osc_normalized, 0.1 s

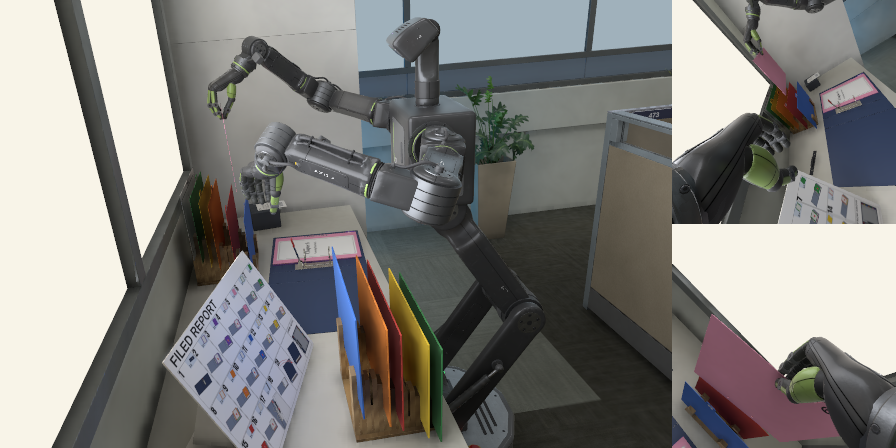R 592 -237 505, 12 7 -99, 94 33 13, 0, tips 15 43 123, 21 54 125, 3 52 124, -12 50 120, -27 50 108. L 441 274 392, 9 -23 -97, -34 91 -25, 29, tips 15 -25 124, 21 -69 125, 4 -69 125, -12 -70 122, -27 -72 109. Base. Camera 348 1362 775, -4 -92 -38, -99 7 -7

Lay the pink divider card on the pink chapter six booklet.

[-0.022, -0.021, -0.025, 0.016, 0.027, -0.027, 0.99, 0.000, 0.000, 0.000, 0.000, 0.000, 0.000, 0.000, 0.000, 0.000, 0.000, 0.000, 0.000, 0.000, 0.000, 0.000, 0.000, 0.000, 0.000, 0.000, 0.000, 0.000, 0.40, 0.000, 0.000, 0.000, 0.000, 0.000, 0.000, 0.000, 0.000, 0.000, 0.000, 0.000, 0.000, 0.000, 0.000, 0.000, 0.000, 0.000, 0.000]
